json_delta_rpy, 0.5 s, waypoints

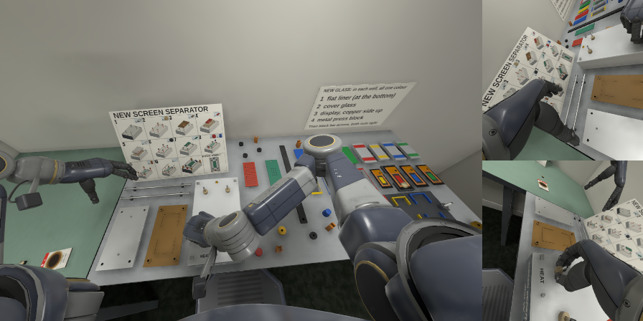R 232 99 87, 0 1 -100, 51 86 0, 9, tips 16 33 124, 24 59 125, 7 56 125, -10 42 56, -22 42 51. L 391 360 173, 0 0 -100, -64 77 0, 96, tips 15 12 123, 21 -106 124, 4 -106 125, -13 -107 122, -28 -104 102. Base. Head -6 52. Camera 108 -6 622, 62 -6 -78, -10 -99 0

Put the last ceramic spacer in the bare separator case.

{"right": {"position": {"x": 0.0, "y": 0.1, "z": 23.5}, "grip": 0.19, "thumb": {"thumb_x": -0.1, "thumb_y": -5.1, "thumb_z": 0.2}, "index": {"index_x": 0.3, "index_y": 5.0, "index_z": 0.0}, "middle": {"middle_x": -0.2, "middle_y": 4.6, "middle_z": 0.2}, "ring": {"ring_x": -0.1, "ring_y": 0.2, "ring_z": -0.1}, "little": {"little_x": 0.7, "little_y": -0.8, "little_z": 0.4}}, "left": {"position": {"x": 0.0, "y": 0.1, "z": -0.1}}, "base": {"forward": -0.1, "left": 0.0, "turn_left": 0.0}}
